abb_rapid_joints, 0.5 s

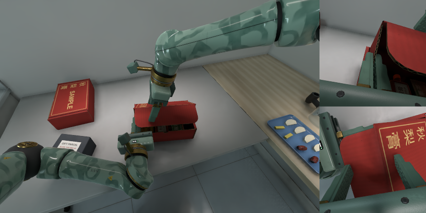R joints 119 11 -118 92 139 -63 -10, 456 27 189, -7 26 -96, 100 7 -5, 71. L joints 55 25 -102 118 10 -135 150, 458 89 121, 99 13 -9, 13 -99 3, 2. Torso joints 332. Base. Head 0 48. Camera 147 0 546, 67 0 -74, 0 -100 0
T_ROB_R: MoveAbsJ [118.6,10.8,-117.9,92.3,139.5,-63.5,-10.2], vmax, fine, tool0;
T_ROB_R: g_MoveTo 70.8;
T_ROB_L: MoveAbsJ [55.3,24.7,-102.2,117.5,9.6,-135.1,149.9], vmax, fine, tool0;
T_ROB_L: g_MoveTo 2.0;
Set_torso [331.7];
Set_base [0.0,0.0,0.0];
Set_head [0.0,47.9];

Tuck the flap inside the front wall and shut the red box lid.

T_ROB_R: MoveAbsJ [119.4,11.4,-120.0,95.6,134.3,-58.8,-10.5], vmax, fine, tool0;
T_ROB_R: g_MoveTo 66.8;
T_ROB_L: MoveAbsJ [54.3,24.5,-102.0,117.7,9.2,-136.0,150.0], vmax, fine, tool0;
T_ROB_L: g_MoveTo 0.2;
Set_torso [333.1];
